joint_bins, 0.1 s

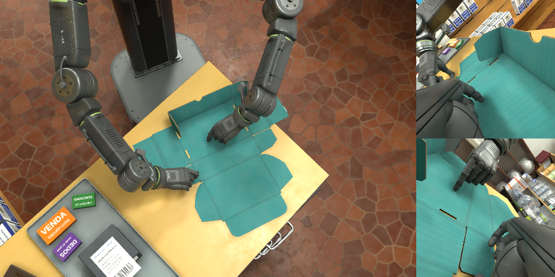R joints 59 25 -57 46 102 -62 -72, 634 -145 2, 5 16 -99, 28 94 17, 27, tips 12 12 91, 13 65 91, 5 37 63, -9 34 55, -18 33 50. L joints 67 23 -80 68 101 -59 -52, 549 22 12, -7 -1 -100, -6 100 -1, 59, tips 13 10 102, 13 -85 105, 5 -37 63, -8 -34 56, -18 -33 50. Torso joints 644. Base. Camera 941 -220 1184, -31 16 -94, 42 91 1

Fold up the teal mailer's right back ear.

124 128 137 126 137 126 119 79 128 128 128 128 128 128 128 128 128 128 128 128 128 128 128 128 128 128 128 128 128 128 138 128 128 128 128 128 128 128 128 128 128 128 128 128 128 128 128 128 128 128
